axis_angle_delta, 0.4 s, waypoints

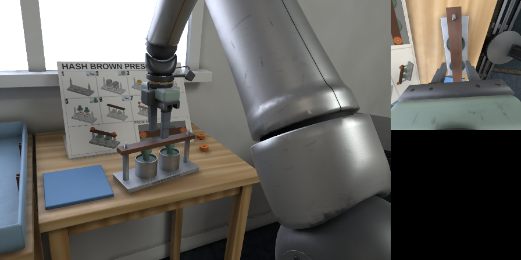R 616 -54 136, 0 0 -100, -98 -22 0, 46. Base. Camera -62 213 421, 82 -46 -36, -46 -88 8

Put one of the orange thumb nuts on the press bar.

position: 3.3 -6.8 2.3; rotation: 0.00 0.00 1.00 15.8
base: 0.0 0.0 0.0
